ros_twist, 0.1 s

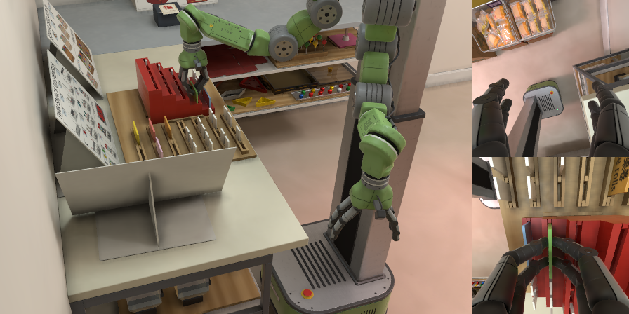R 451 -300 958, 0 0 -100, 100 1 0, 0, tips 19 -8 146, 18 8 147, -18 8 146, -18 -8 146. L 244 506 971, 0 0 -100, 95 -32 0, 126, tips 18 74 147, 18 -74 147, -18 -74 147, -18 74 147. Base. Camera 840 1282 1872, -26 -76 -60, -95 32 2

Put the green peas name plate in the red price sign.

right_twist: {linear: {x: 0.000, y: 0.000, z: 0.000}, angular: {x: 0.00, y: 0.00, z: 0.00}}
right_gripper: {position: 0.000}
right_thumb: {thumb_x: 0.000, thumb_y: 0.000, thumb_z: 0.000}
right_index: {index_x: 0.000, index_y: 0.000, index_z: 0.000}
right_middle: {middle_x: 0.000, middle_y: 0.000, middle_z: 0.000}
right_ring: {ring_x: 0.000, ring_y: 0.000, ring_z: 0.000}
left_twist: {linear: {x: 0.000, y: 0.000, z: 0.000}, angular: {x: 0.00, y: 0.00, z: 0.00}}
left_gripper: {position: 0.126}
left_thumb: {thumb_x: 0.000, thumb_y: 0.000, thumb_z: 0.000}
left_index: {index_x: 0.000, index_y: 0.000, index_z: 0.000}
left_middle: {middle_x: 0.000, middle_y: 0.000, middle_z: 0.000}
left_ring: {ring_x: 0.000, ring_y: 0.000, ring_z: 0.000}
cmd_vel: {linear: {x: 0.000, y: 0.000}, angular: {z: 0.00}}
